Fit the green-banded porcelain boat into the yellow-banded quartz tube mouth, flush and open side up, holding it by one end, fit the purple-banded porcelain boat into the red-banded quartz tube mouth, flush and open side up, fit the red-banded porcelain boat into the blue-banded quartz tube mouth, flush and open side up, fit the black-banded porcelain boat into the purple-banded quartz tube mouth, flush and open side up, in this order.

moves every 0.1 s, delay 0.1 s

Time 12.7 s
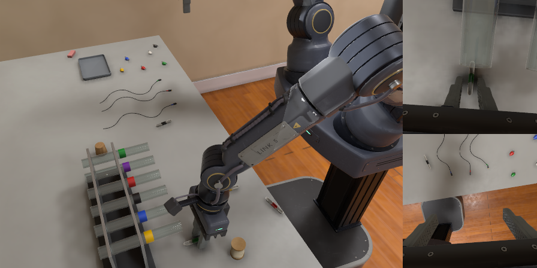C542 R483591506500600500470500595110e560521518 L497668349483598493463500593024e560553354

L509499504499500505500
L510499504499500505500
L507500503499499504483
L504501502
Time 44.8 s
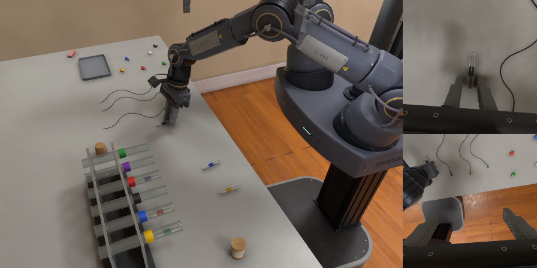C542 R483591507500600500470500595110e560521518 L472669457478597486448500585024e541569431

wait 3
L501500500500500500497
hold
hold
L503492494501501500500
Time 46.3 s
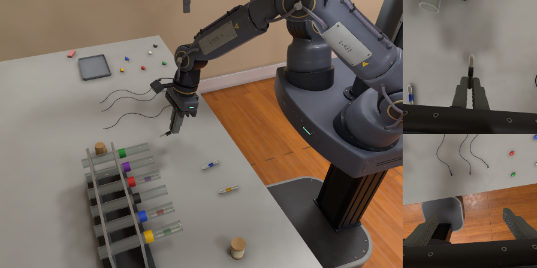C542 R483591506500600500470500595110e560521518 L479654428476596489456499590008e547548410

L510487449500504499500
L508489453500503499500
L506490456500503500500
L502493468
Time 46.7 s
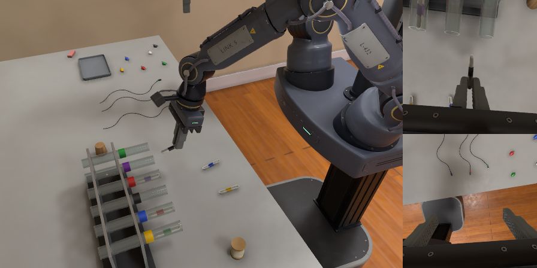C542 R483591506500600500470500595110e560521518 L482649407476597490461500592008e552541395

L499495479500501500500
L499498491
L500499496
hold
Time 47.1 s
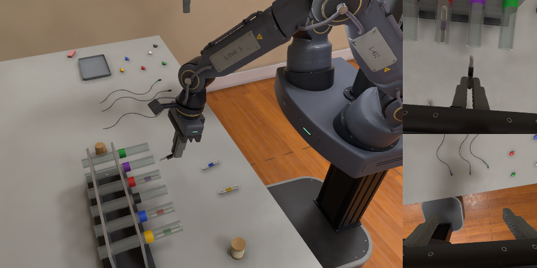C542 R483591506500600500470500595110e560521518 L482648399476597491463499593008e554540388

hold
L499499499499500503500
L497499499497501506500
L496499499495501511500
L495498498494500514500
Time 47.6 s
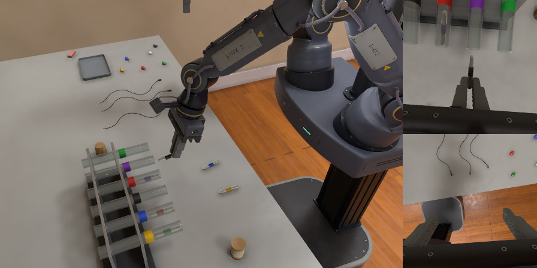C542 R483591506500600500470500595110e560521518 L481648398472595489463500593008e554539390

L491498496496500510500
L485499493
L482501491
L484502492
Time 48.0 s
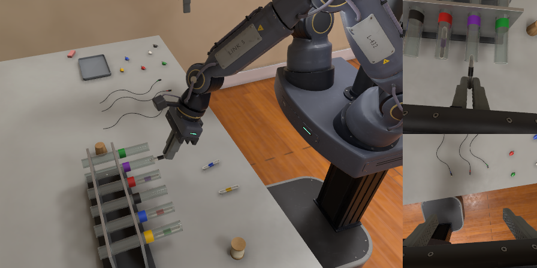C542 R483591507500600500470500595110e560521518 L475647396459590484463500593008e555539397

L488501495
L493501497
L497500498500500501500
hold
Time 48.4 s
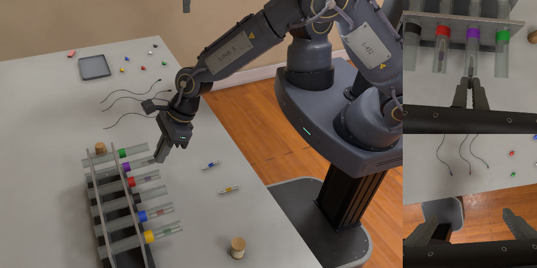C542 R483591506500600500470500595110e560521518 L470648395459590484463500593008e551542394

hold
hold
L501499500500500500509
hold
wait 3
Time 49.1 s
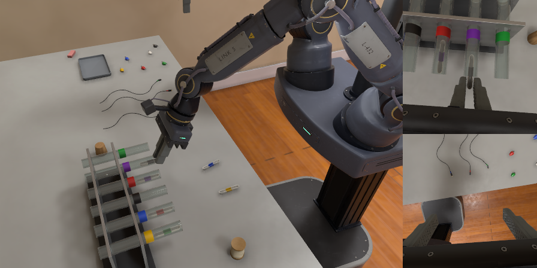C542 R483591506500600500470500595110e560521518 L470648394459590484463500593017e551542394

hold
L504500501
L510501503
L513501504
L514501505
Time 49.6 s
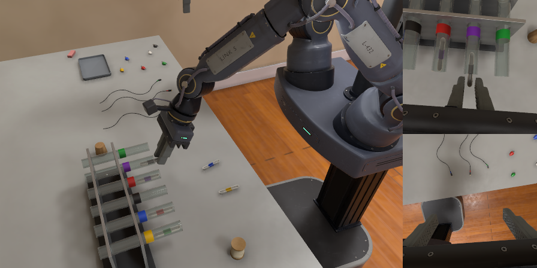C542 R483591506500600500470500595110e560521518 L472649395459590484463500593017e552541395

L511501503
hold
hold
L501499500500500500483
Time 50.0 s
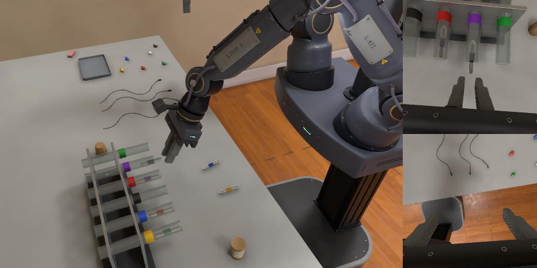C542 R483591506500600500470500595110e560521518 L476649397459590484463500593017e553540398

hold
hold
hold
hold
